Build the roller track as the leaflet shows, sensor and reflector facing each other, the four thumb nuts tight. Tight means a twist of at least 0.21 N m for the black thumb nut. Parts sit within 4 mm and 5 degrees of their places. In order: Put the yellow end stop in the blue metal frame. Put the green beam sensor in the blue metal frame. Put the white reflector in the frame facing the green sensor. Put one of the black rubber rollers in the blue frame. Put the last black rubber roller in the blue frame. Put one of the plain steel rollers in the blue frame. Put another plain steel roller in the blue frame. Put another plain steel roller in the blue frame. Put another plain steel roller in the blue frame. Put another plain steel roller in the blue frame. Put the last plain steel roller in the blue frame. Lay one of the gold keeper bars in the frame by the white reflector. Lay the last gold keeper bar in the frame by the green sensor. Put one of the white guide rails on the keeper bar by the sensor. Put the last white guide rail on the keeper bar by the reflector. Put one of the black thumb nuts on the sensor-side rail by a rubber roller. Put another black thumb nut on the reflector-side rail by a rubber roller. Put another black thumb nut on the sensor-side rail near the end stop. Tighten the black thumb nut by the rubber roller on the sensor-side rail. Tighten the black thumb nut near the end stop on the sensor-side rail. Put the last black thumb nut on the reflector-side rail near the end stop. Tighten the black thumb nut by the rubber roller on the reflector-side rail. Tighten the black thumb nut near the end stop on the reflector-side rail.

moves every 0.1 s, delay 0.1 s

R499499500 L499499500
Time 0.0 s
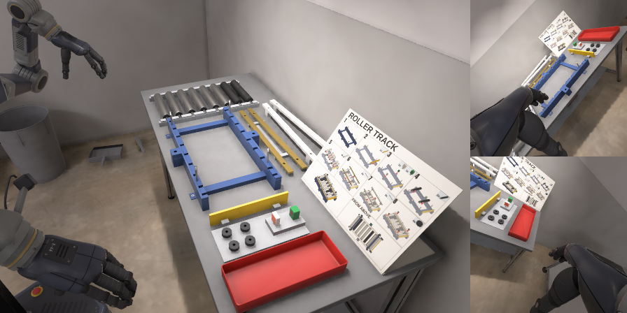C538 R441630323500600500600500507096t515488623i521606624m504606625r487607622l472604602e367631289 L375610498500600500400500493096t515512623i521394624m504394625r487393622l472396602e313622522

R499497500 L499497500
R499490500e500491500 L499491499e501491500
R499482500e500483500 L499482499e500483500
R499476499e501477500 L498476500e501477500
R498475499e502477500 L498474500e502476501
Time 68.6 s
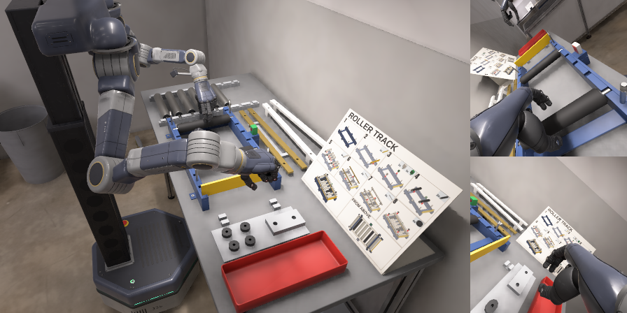C538 R516643406521597513582475551030t515524624i524569626m506569625r490540565l479539559e421636403 L465677550499600500457499590061t515492625i524415625m506415625r490460564l478461558e390636613

L506499533501481502500
L506501534501481502500
L507501534501481502500
L507501533501481502500
L507501533501481501500
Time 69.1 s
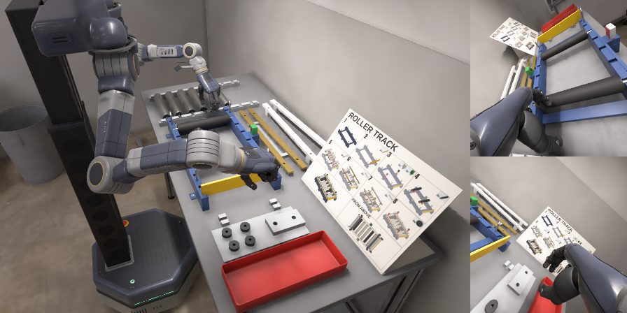C538 R516643406521597513582475551030t515524624i524569626m506569625r490540565l479539559e421636403 L468675568496600500429497570061t515492625i524415625m506415625r490460566l479461559e382635614

L506501533501481501500
L506500533501481502500e494497502
L507500533501482502500e497496503
L507501533501482501500e498498502
L506501534501481501500
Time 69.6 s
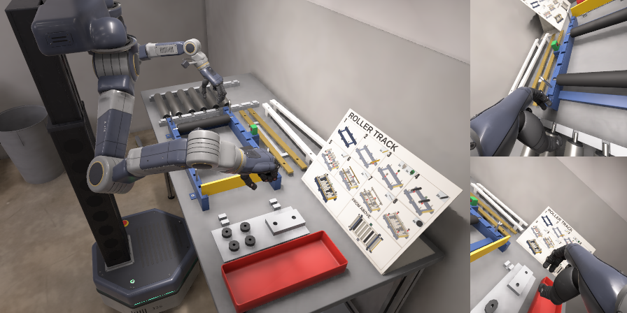C538 R516643406521597513582475551030t515524624i524569626m506569625r490540565l479539559e421636403 L472676586492600499409493541061t515492625i524415625m506415625r490460566l479461559e378635614

L506500534501481502500
L506501533501481502500
L507501533501481501500
L507501533501481501500
L506501533502481502500
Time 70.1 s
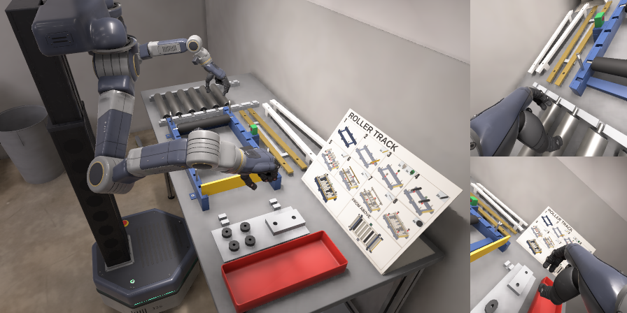C538 R516643406521597513582475551030t515524624i524569626m506569625r490540565l479539559e421636403 L476677606490599497401490502061t515492625i524415625m506415625r490460566l479461559e379635615

L506500532502481502500e508494504
L506500531501482501500e508494504
L506501529501484501500e509496503
L503506523501487501500e508499501
L501513515501491501500
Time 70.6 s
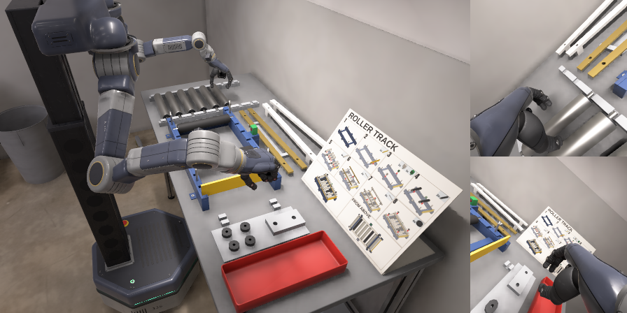C538 R516643406521597513582475551030t515524624i524569626m506569625r490540565l479539559e421636403 L479677622488599495405487472061t515492625i524415625m506415625r490460566l479461559e382632616

L499515508500495500500
L498509503
hold
hold
L498505499501500500500t500497500i500503500m500503500
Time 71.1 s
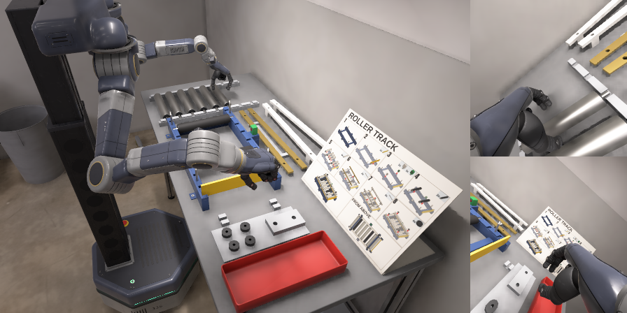C538 R516643406521597513582475551030t515524624i524569626m506569625r490540565l479539559e421636403 L479683626487599494408486463061t515492625i524415625m506415625r490460566l479461559e383634615

L498511499t500496500i500505500m500505500
L497514500t500496500m500505500
L497515500t500496500i500505500m500505500
L497514499t500496500i500505500m500505500
L497512499t500496500i500505500m500505500
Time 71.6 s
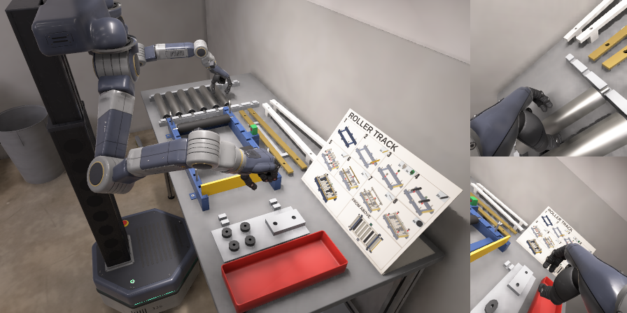C538 R516643406521597513582475551030t515524624i524569626m506569625r490540565l479539559e421636403 L478688626487599495408486463051t515487625i524420626m506421625r490460566l479461559e382636613

L498510499t500496500i500505500m500505500
L498508500t500496500i500505500m500505500
Lt500496500i500505500m500505500
Lt500495500i500501500m500500499
Lt500495500m500499500
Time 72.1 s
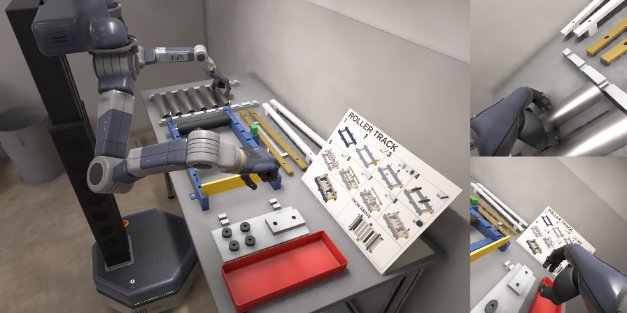C538 R516643406521597513582475551030t515524624i524569626m506569625r490540565l479539559e421636403 L478693626487599495408486463038t515481625i524428626m506428626r490460566l479461559e382638611

Lt500494499i500504499m500504499
Lt501485497i499510498m500510498r500499498l500500498
Lt502476493i498515496m500514495r500500497
L499497500t502474492i498515496m499514495r500500497l501500497
L499485500t502473491i499516496m499514495r500500497e501492507
